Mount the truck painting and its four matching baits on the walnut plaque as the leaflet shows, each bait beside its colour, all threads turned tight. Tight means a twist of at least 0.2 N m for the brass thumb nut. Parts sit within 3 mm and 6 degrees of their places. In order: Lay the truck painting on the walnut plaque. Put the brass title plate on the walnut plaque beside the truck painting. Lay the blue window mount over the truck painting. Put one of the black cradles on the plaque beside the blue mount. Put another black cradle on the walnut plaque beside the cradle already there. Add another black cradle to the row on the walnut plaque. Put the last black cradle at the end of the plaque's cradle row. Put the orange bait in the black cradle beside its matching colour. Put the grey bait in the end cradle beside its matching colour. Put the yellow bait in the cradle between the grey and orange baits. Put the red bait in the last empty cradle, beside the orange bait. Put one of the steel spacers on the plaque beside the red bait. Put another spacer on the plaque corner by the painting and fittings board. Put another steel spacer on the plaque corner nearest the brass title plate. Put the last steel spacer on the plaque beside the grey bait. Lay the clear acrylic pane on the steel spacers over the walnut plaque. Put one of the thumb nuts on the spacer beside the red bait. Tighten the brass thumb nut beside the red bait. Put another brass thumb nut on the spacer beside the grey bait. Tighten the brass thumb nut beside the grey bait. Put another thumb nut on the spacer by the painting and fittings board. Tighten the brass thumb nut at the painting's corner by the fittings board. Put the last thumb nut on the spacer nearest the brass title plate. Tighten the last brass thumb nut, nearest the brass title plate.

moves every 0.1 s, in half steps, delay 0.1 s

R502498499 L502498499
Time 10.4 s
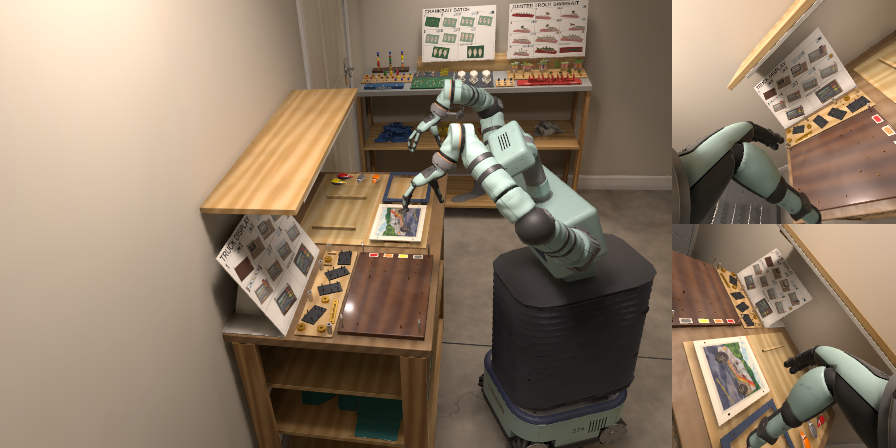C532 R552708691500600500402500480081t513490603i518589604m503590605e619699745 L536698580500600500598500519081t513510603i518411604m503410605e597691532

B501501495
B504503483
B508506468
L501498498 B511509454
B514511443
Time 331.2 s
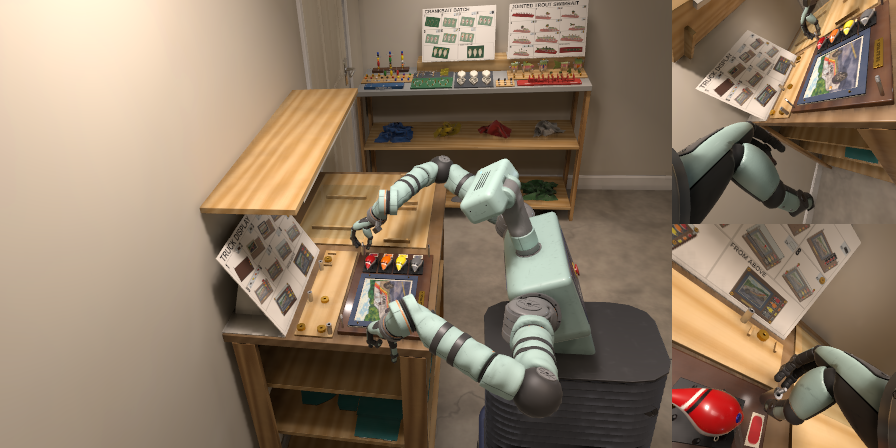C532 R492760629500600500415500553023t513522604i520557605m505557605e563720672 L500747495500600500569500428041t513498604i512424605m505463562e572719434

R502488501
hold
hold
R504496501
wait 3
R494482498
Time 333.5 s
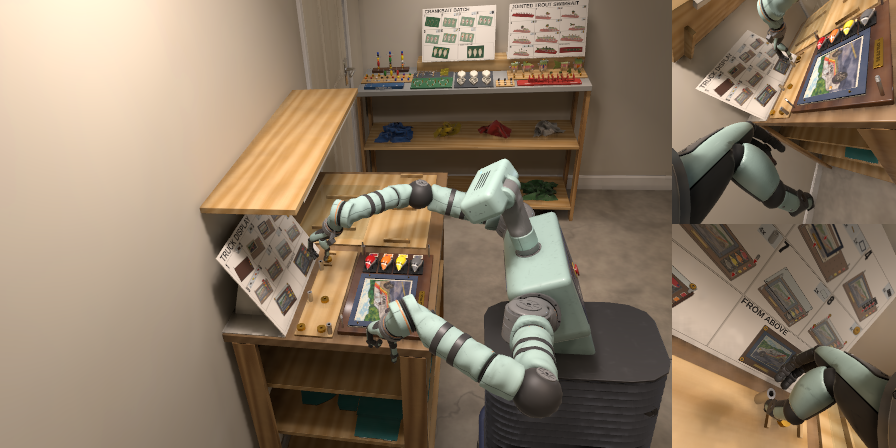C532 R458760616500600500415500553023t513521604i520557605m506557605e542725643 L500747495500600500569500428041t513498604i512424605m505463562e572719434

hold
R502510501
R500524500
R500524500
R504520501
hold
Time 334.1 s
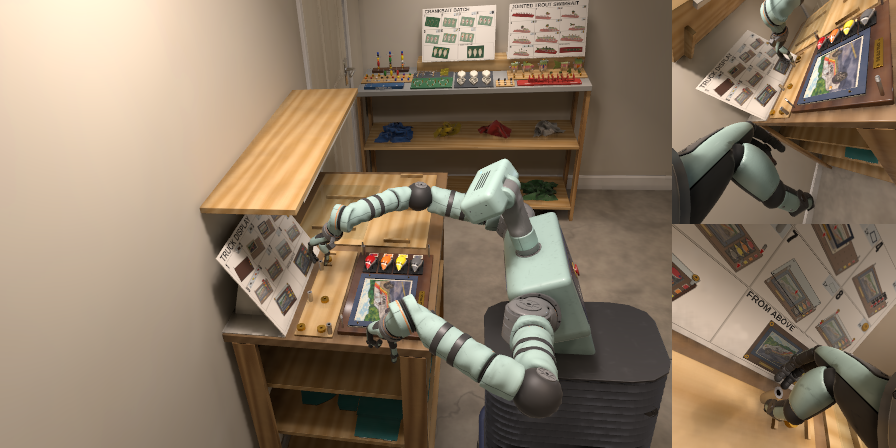C532 R458765615500600500415500553023t513521604i520557605m506557605e541728644 L500747495500600500569500428041t513498604i512424605m505463562e572719434

hold
hold
Rt500504500i500497500m500495500
R502498501
Rt500504500i500497500m500495500
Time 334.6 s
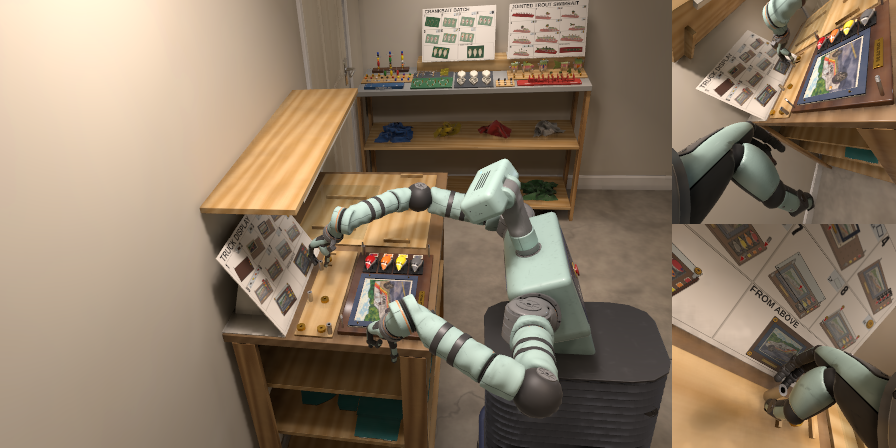C532 R458766615500600500415500553018t513524604i520555605m506554605e541728644 L500747495500600500569500428041t513498604i512424605m505463562e572719434

Rt500503501i500497501m500495500
Rt500503501i500497501m500495500
Rt500504500i500496500m500494500
Rt500506500i500493500m500496500
Rt499501499m499500499
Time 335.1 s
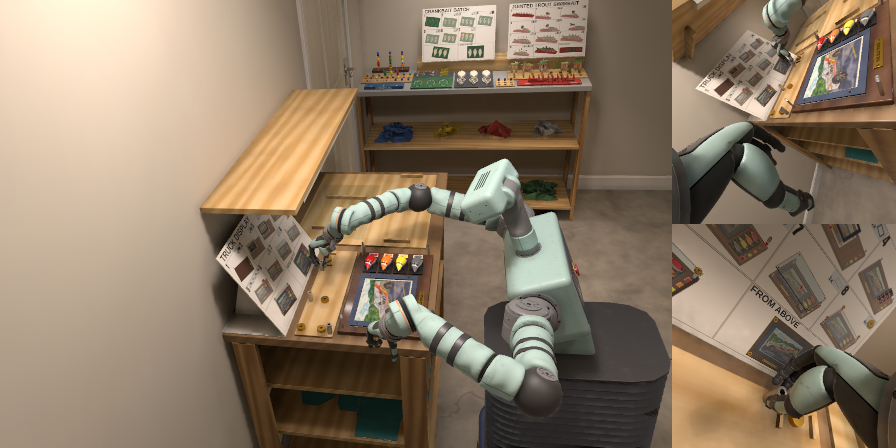C532 R458766615500600500415500553010t513527605i520550606m506549606e541728644 L500747495500600500569500428041t513498604i512424605m505463562e572719434

Ri500494500
Rt499504499i500495500m499497499
Rt500508498i499498498m500494498
Rt501512497i499497498m500493498
R503490503t501513496m500493497
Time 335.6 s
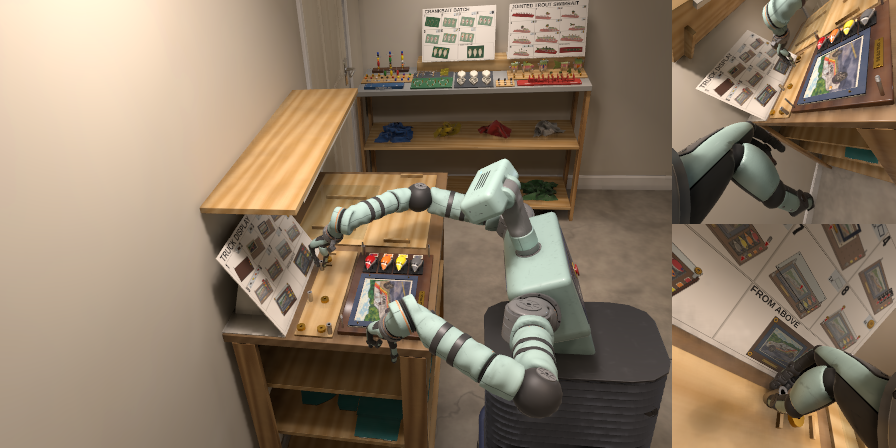C532 R458766615500600500415500553005t513529605i520544605m505549606e541728644 L500747495500600500569500428041t513498604i512424605m505463562e572719434

R503480503t500508498i500499500m500494498
R504468501i499499499
R504456501
R504452501t499507498m499493497
R504454501
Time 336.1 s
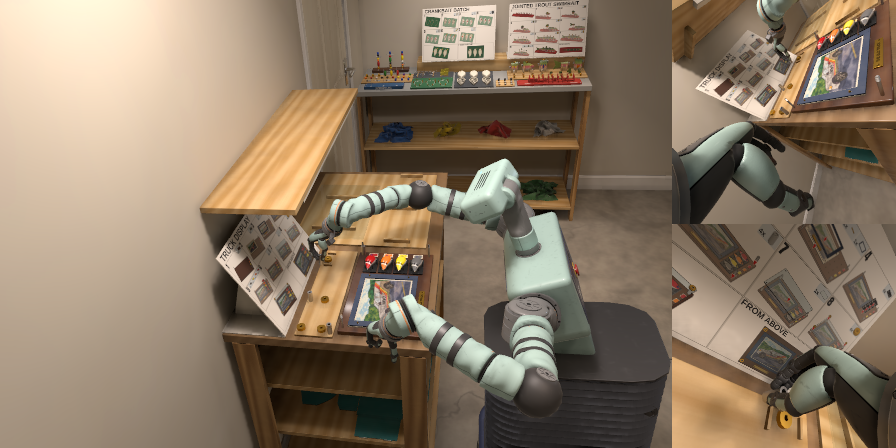C532 R458757616500600500415500553005t514529605i519545604m506549606e542724642 L500747495500600500569500428041t513498604i512424605m505463562e572719434

R504462501
R504470501
R504482501
R504490501499500502500
hold
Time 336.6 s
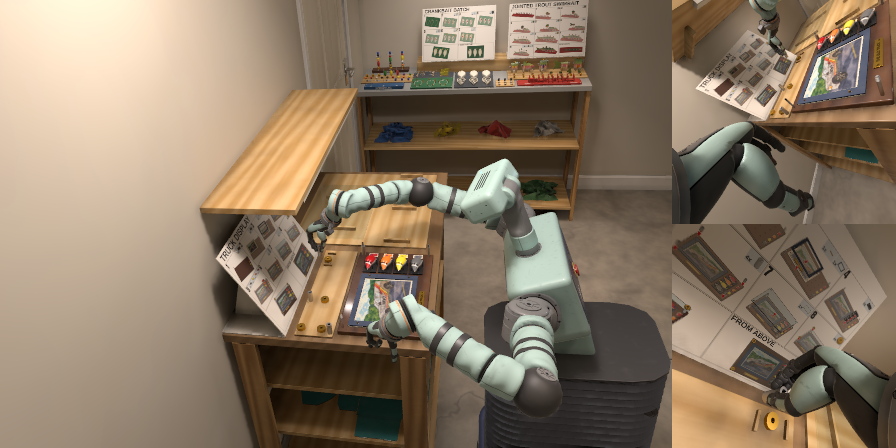C532 R458751615500600500415500553005t514529605i519545604m505549606e542722641 L500747495500600500569500428041t513498604i512424605m506463562e572719434

Rt498507498i500499500
hold
B499500505
B498499518
B496499535
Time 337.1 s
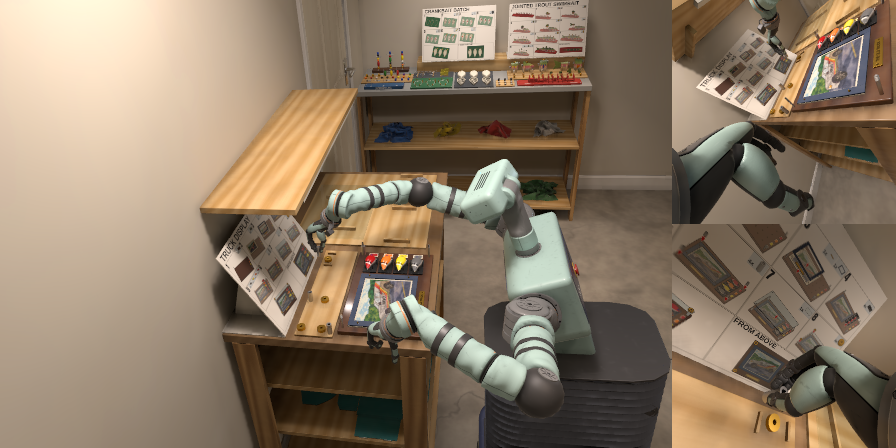C532 R457751611500600500414500551005t513529605i520545605m505549606e540722639 L501747492500600500571500430041t513498604i512424605m505463562e575719432

B495498550
B494498557
B494498557
B494498550
Rt497507498 B496498536
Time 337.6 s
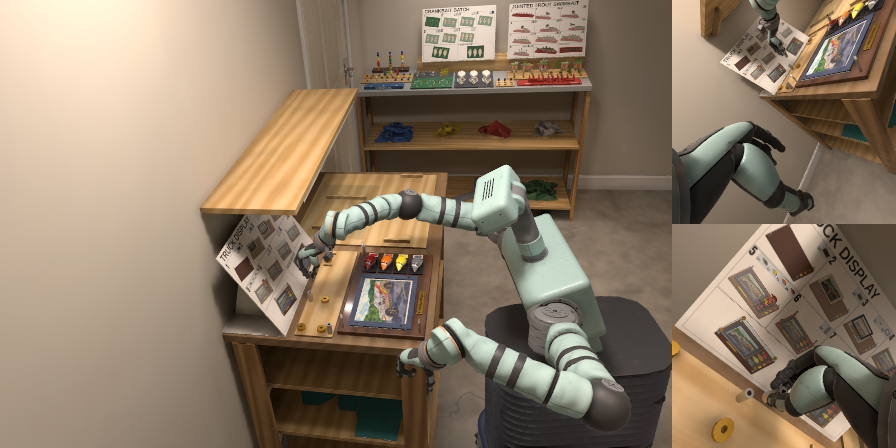C532 R452750575500600500405500532005t513529605i520545605m505549606e528722619 L520747467500600500584501445041t513498604i512424605m505463562e604719423

B498499517
hold
hold
hold
hold
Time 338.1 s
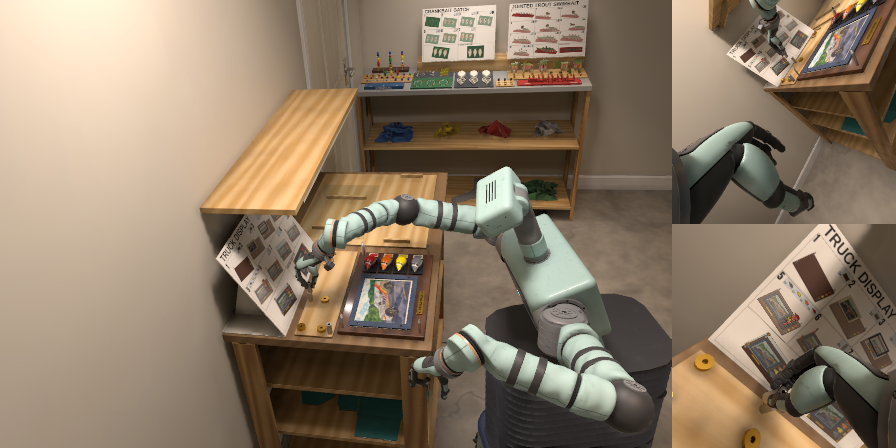C532 R452751570500600500404500530005t512529605i520545605m505549606e527722616 L523747464500600500585500448041t513498604i512424605m505463562e608719423

Ri501500500m500492496
hold
hold
R510486493t499507498i499499500m500494497
R522476481500498500500t499506498i499500500m500495498
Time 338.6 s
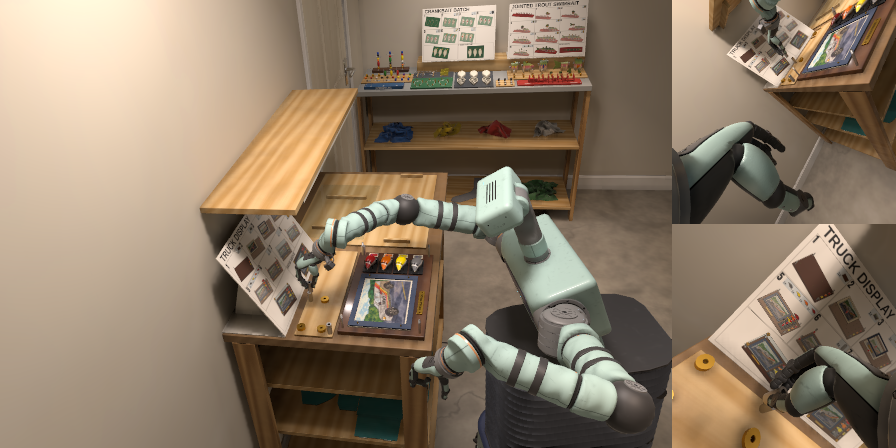C532 R453750569500600500405500530005t512529605i520545605m505549606e527721615 L523747464500600500585500448041t513498604i512424605m505463562e608719423

R537478465500496500500
R548484449500494500500m499494497
R554488441500494500500t500508498i500499500m499493497
R555492439501494498500
R551496444499494498500t500509498i500498499
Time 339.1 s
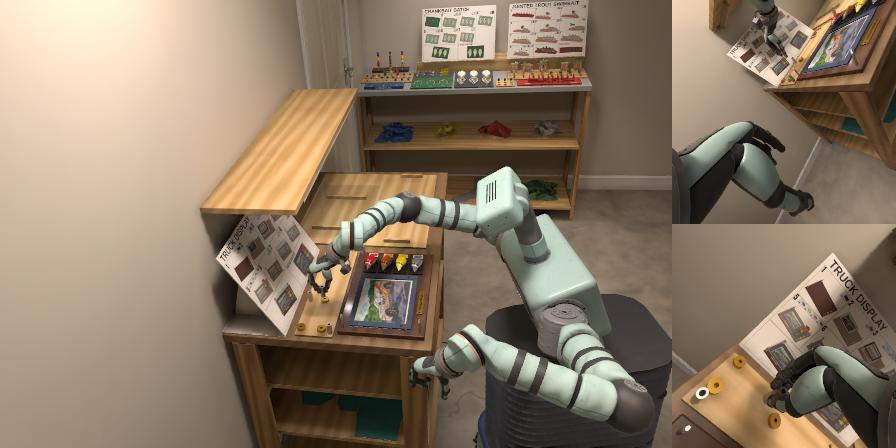C532 R465746555500600500403500525005t513529605i520545605m505549606e528717611 L523747464500600500585500448041t513498604i512424605m505463562e608719423

R545498452498494499500t499508498
R538502461500494500500
R532506469
R522510479
R514510487499498498500
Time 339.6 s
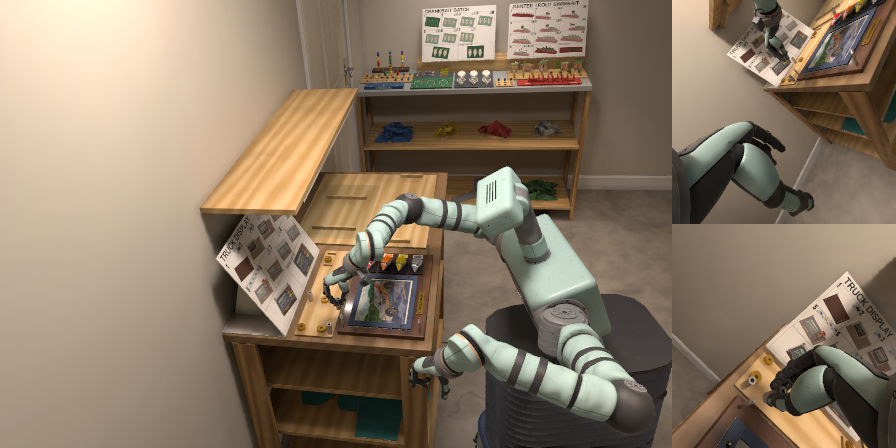C532 R474748544500600500402500521004t513529605i520544604m505549606e529716607 L523747464500600500585500448041t513498604i512424605m505463562e608719423

R507506496
hold
hold
hold
hold
R500498500505500495500
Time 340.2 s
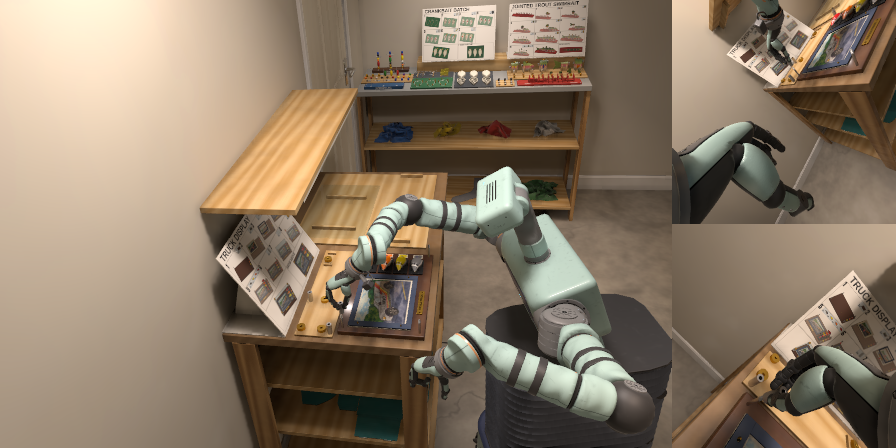C532 R475750543501600500402501520004t513529605i520544604m505549606e529717607 L523747464500600500585500448041t513498604i512424605m506463562e608719423

R499500498509500490500
R501504498507500491500
R502510501
R501510502
R503508503
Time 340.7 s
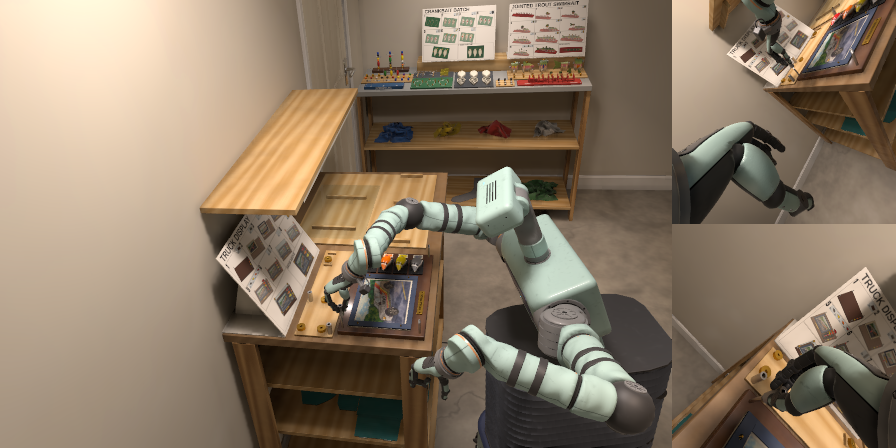C532 R474752542506600505402505520004t513529605i520544604m505549606e529718602 L523747464500600500585500448041t513498604i512424605m505463562e608719423

hold
hold
hold
R501512502
R501526502
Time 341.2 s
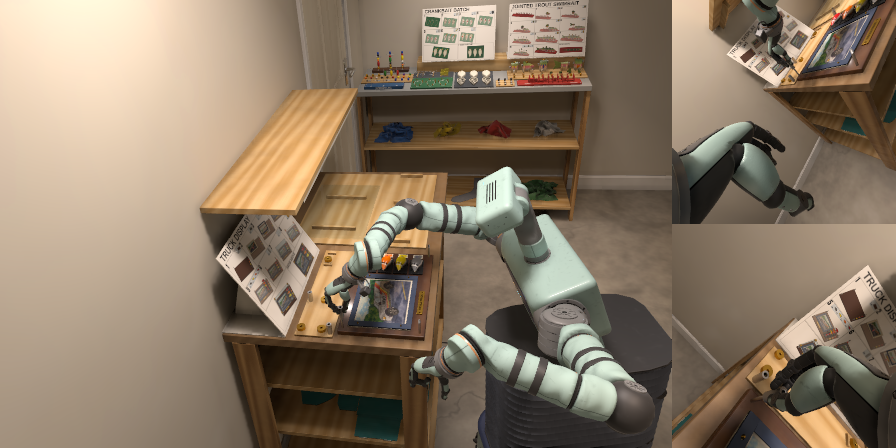C532 R474754542506600504402505520004t513529605i520544604m505549606e528719603 L523747464500600500585500448041t513498604i512424605m505463562e608719423

R503532503
R503532503
R503526503
R503518503
R503508503
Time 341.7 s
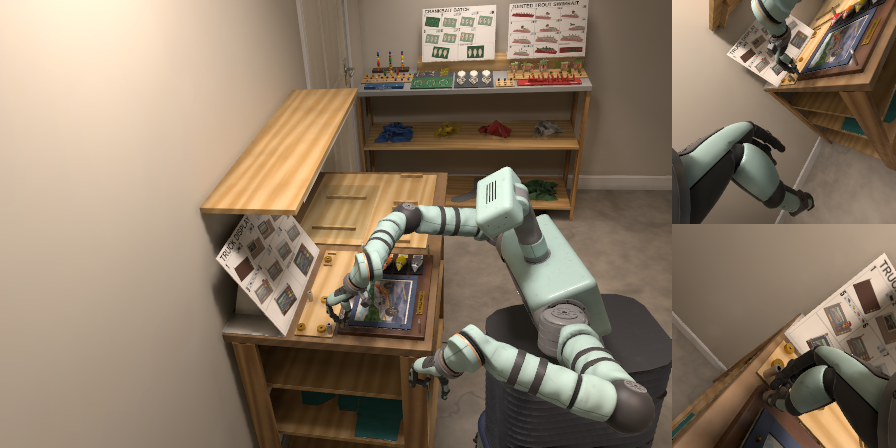C532 R474763542506600505402505520004t513529605i520544604m505549606e527723604 L523747464500600500585500448041t513498604i512424605m506463562e608719423

hold
hold
Rt498506498m500494497
Rt499502499i500499500m500498499
Rt500499500i500501500m500501500
Rt500499500i500502500m500501500
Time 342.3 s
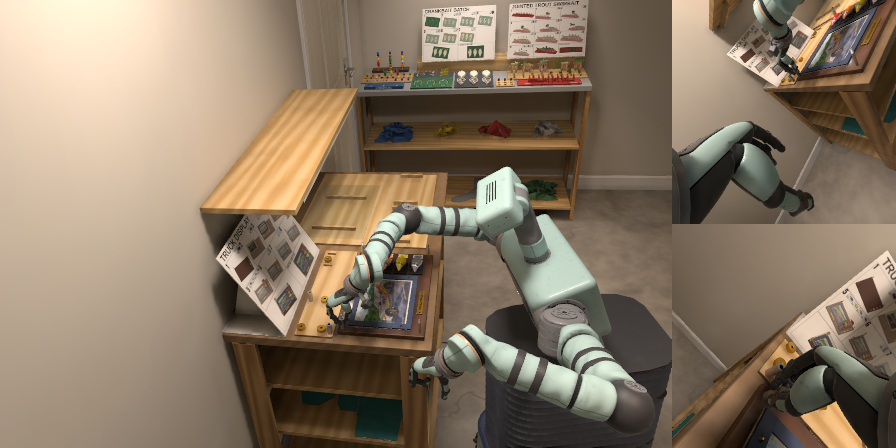C532 R474763542506600505402505520006t513528605i520544605m505550606e527723604 L523747464500600500585500448041t513498604i512424605m505463562e608719423

Rt500498500i500503500m500502500
Rt500497500i500503500m500502500
Rt500495499i500507500m500506499
Rt500493499i500510500m500507499
Rt500495500i500509501
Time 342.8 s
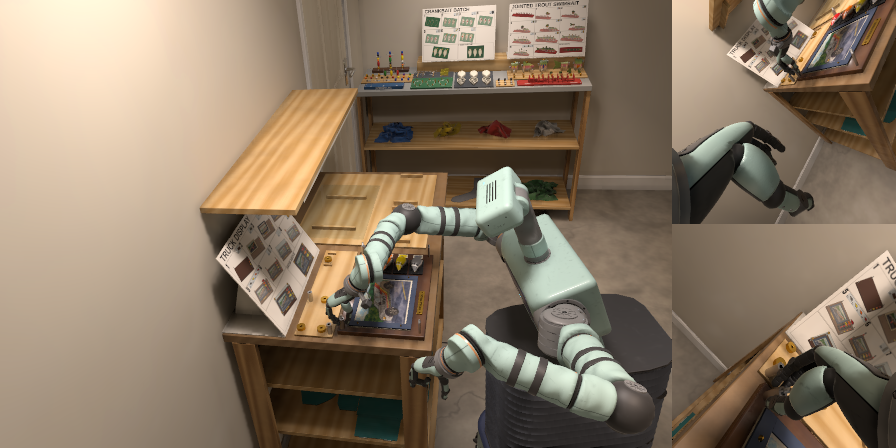C532 R474763543506600505402505520017t513523604i520552604m505555606e527723604 L523747464500600500585500448041t513498604i512424605m505463562e608719423

hold
hold
R501490502i500501500
R501484502t500501500m500499500
R504480501
